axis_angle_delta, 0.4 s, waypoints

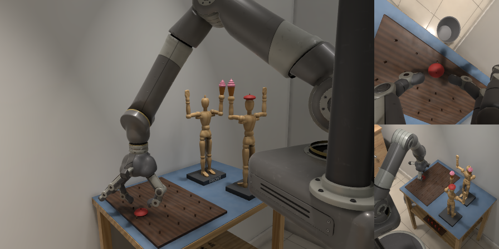R 492 340 53, 2 3 -100, 64 76 4, 51, tips 0 -38 160, 30 125 157, 0 36 162, -30 124 157. Camera -278 472 454, 91 -36 -19, -37 -93 -3

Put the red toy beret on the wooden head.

position: 0.2 0.0 -3.9; rotation: 0.47 -0.88 0.04 0.3; gripper: 5.1; thumb: 0.0 0.0 0.0; index: 0.0 0.0 0.0; middle: 0.0 0.0 0.0; ring: 0.0 0.1 -0.1
